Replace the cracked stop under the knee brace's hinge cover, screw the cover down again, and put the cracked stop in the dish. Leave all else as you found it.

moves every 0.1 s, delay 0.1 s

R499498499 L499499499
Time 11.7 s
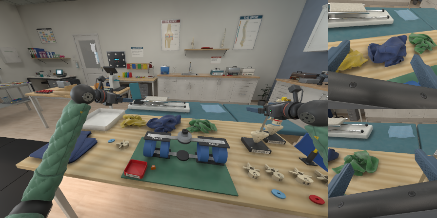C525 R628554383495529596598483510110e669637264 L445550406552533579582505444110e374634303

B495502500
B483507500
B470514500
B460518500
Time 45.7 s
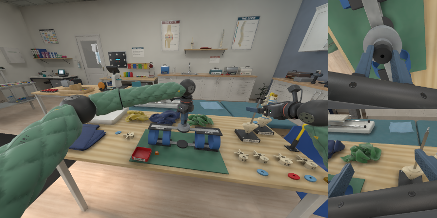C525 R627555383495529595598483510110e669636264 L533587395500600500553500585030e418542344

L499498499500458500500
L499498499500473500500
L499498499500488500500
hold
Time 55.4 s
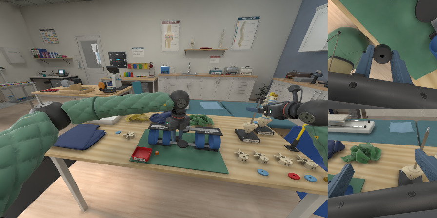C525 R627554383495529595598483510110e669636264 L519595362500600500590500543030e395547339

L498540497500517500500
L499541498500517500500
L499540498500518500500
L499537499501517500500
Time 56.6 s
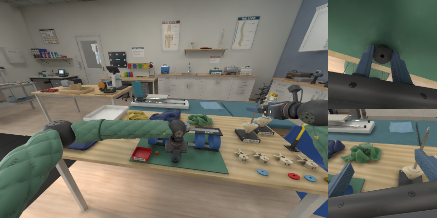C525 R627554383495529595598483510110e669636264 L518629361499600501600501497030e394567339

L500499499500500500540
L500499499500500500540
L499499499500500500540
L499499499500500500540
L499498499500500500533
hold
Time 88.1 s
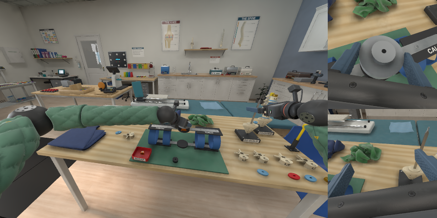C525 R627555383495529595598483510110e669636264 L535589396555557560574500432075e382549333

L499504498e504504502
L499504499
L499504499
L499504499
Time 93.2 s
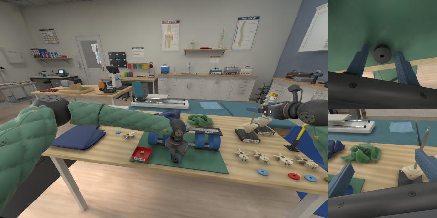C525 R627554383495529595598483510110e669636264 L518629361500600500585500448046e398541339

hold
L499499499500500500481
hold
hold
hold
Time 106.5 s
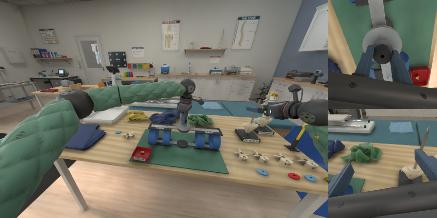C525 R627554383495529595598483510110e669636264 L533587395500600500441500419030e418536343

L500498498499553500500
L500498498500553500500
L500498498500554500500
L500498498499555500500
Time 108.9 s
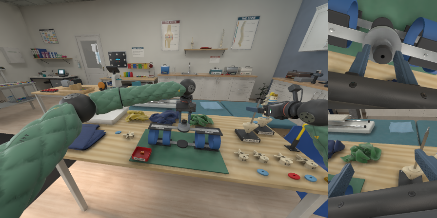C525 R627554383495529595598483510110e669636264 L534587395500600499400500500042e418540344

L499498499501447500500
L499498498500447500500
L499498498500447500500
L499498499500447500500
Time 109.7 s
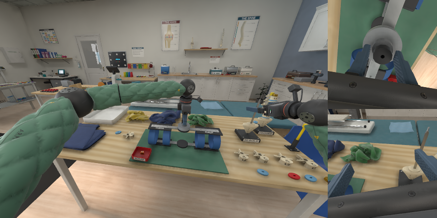C525 R627554383495529595598483510110e669636264 L533587395500600499503499400042e418534343

L499498498500446501500e507489499
L499498498500448501500
L499498499501447500500
L499499499501447500500
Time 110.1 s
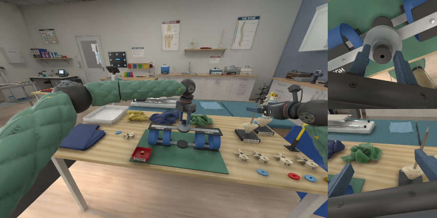C525 R627555383495529596598483510110e669636264 L534587395500600499574500433042e418529342

L499498499500446500500
L499498499500447500500
L499498499500447500500
L499498498500447500500
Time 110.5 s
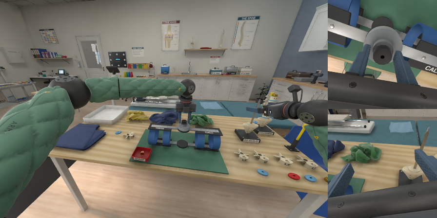C525 R627555383495529595598483510110e669636263 L533587395500600500600500508042e419524341

L499498498500447500500e510485497
L499498499500447501500
L500497499500446501500
L500499498500446500500
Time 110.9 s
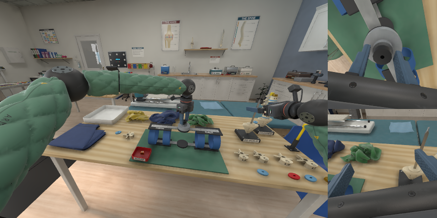C525 R627554383495529595598483510110e669636264 L533587395499600499563501578042e421516339

L499499498501451500500
L499498499500457500500
L499497499500469500500
L499498499500483500500
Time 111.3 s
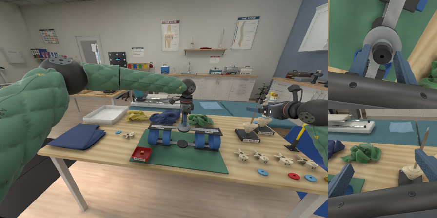C525 R627554383495529595598483510110e669636264 L533587395500600499499501600042e423509337

hold
hold
L499499499500501500484
hold
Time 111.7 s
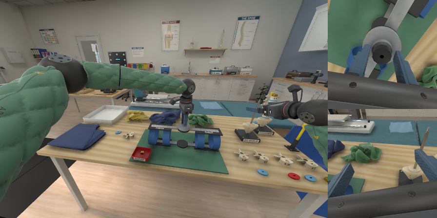C525 R627554383495529595598483510110e669636264 L533587395500600499490501600042e423508336

hold
hold
hold
L499498499500511500500
L499498499500526500500
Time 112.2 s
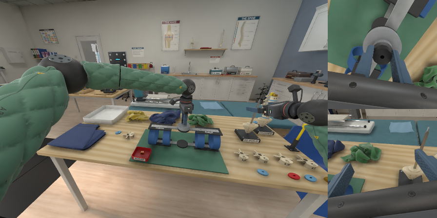C525 R627554383495529595598483510110e669636264 L533587395500600499491501600030e423508336

L499498499500540500500
L499498498500548500500
L499498498500553499500
L500498498500553499500
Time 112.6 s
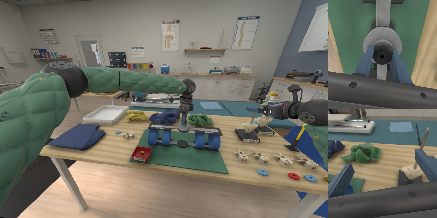C525 R627554383495529595598483510110e669636264 L533587395499600500552500585030e420515339

L500498499500554500500
L500498499500553500500
L500498498500554499500
L499498498500553500500
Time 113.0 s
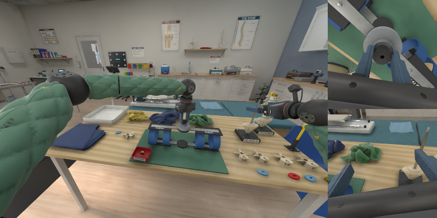C525 R627554383495529595598483510110e669636264 L533587395500600500598500521030e419523341

L499498498500554500500
L499498499499554499500
L499498498499554500500
L499498499500553500500
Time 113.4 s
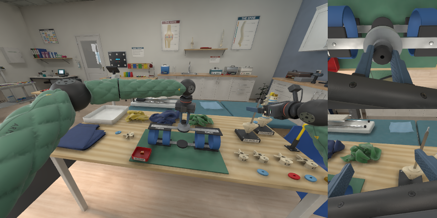C525 R627554383495529595598483510110e669636263 L533587395500600500588500452030e418527342

L499498499500554499500
L499498499500552499500
L499498499500552499500
L499498499500554500500
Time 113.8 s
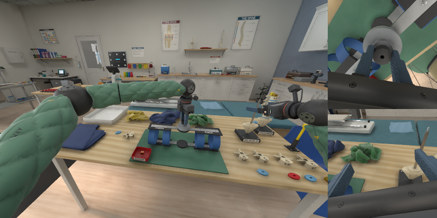C525 R627554383495529595598483510110e669636264 L533587395500600500527500404030e417533343

L499498499500554500500
L499498499500553500500
L499498499500553500500
L499498498500553500500e508508503
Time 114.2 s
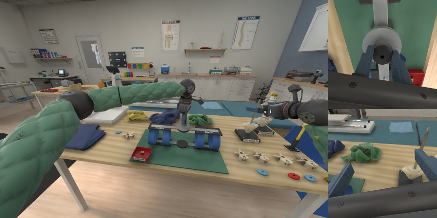C525 R627554383495529595598483510110e669636264 L533587395500600500449500414030e417537344

L499498499500553500500
L500498499500554500500
L500498499500553500500
L500498498500553500500
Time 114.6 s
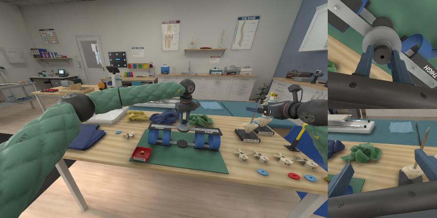C525 R627554383495529595598483510110e669636264 L533587395500600499403500477030e418540344

L500498498500554500500
L500498499500554500500
L500498499500548500500
L500498498500538500500
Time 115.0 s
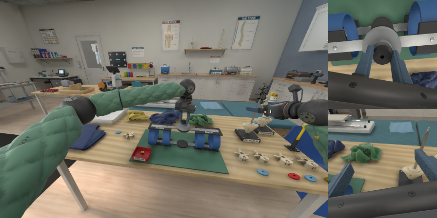C525 R627554383495529595598483510110e669636264 L533587395500600499416500555030e418543345

L500498498500524500500
L500498498500509500500
L500498498500502500500
hold
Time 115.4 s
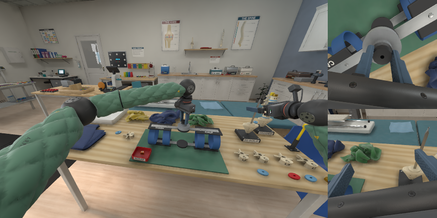C525 R627554383495529595598483510110e669636264 L533587395500600499442500581030e418544345

L501498499500500500512
hold
hold
L500498498
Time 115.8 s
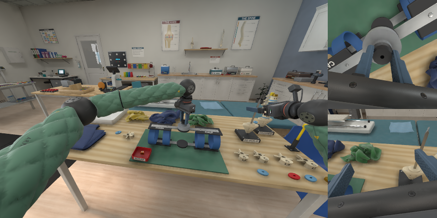C525 R627554383495529595598483510110e669636264 L533587395500600499443500582041e418544345

L499499498500498500500
L499499499500488500500
L499499499500474500500
L499498498500461500500
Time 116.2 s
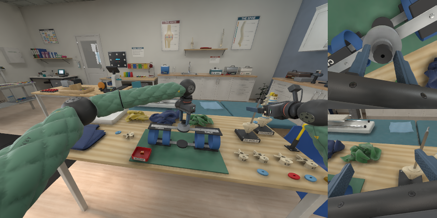C525 R627554383495529595598483510110e669636264 L533587395500600499436500577042e418544345

L499498498500452500500
L499498499501447500500
L499498499501445501500e506492500
L500498499500446500500
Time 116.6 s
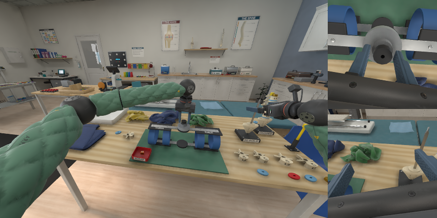C525 R627554383495529595598483510110e669636264 L533587395500600499402500520042e418542344

L500498498500447500500
L499499498500446500500
L499498499500446500500
L499498499500446500500
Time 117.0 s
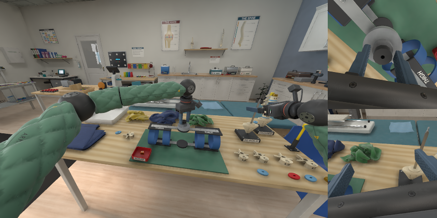C525 R627554383495529595598483510110e669636264 L533587395500600499417499444042e418538344

L499498499500447500500
L500498498501446500500
L499498499501447500500
L499498499500447500500
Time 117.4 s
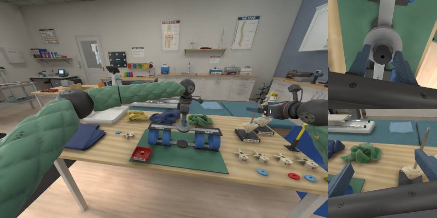C525 R627554383495529595598483510110e669636264 L534587395500600500494500400042e418534343

L499498499500446500500e506490499
L500499498500446500500
L500498498500447500500
L499498499500447500500
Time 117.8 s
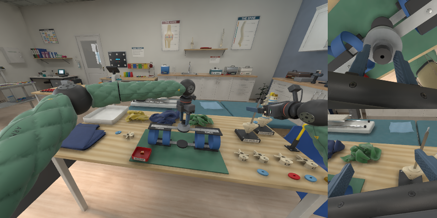C525 R627554383495529595598483510110e669636264 L533587395500600500560500420042e418530342

L499498499500447501500
L499498499500446501500
L499498498500447500500
L499498498501447500500
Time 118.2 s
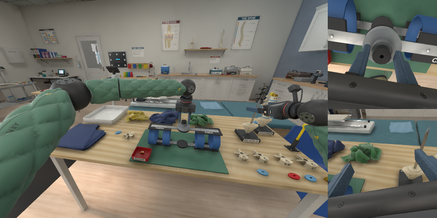C525 R627554383495529595598483510110e669636264 L533587395500600499599500488042e419525341

L499499499501447500500
L500498499500447500500e511487498
L500498499500446500500
L500498498500446500500
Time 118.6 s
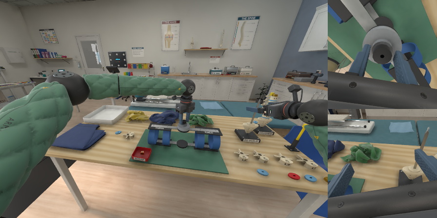C525 R627554383495529595598483510110e669636264 L533587395500600500571500570042e420517339

L499499498500447500500
L499498499500453500500
L499498499500461500500
L499498499500477500500
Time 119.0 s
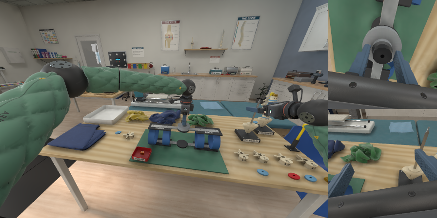C525 R627554383495529595598483510110e669636264 L533587395500600500512500599042e422512338

L499498498500491500500
hold
hold
L499499499500501500484
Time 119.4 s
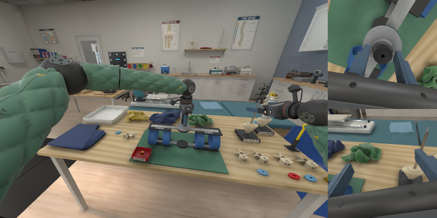C525 R627554383495529595598483510110e669636264 L533587395500600500490500599042e422509337

hold
hold
hold
L500498498500501500500
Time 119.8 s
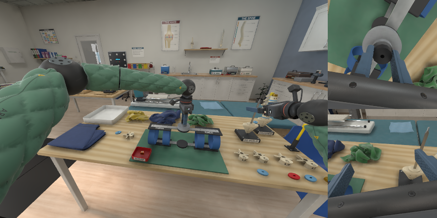C525 R627554383495529595598483510110e669636264 L533587395500600499491501600030e423510337

L500498499500512500500
L500498499500526500500
L500498499500539500500
L500498498500548499500
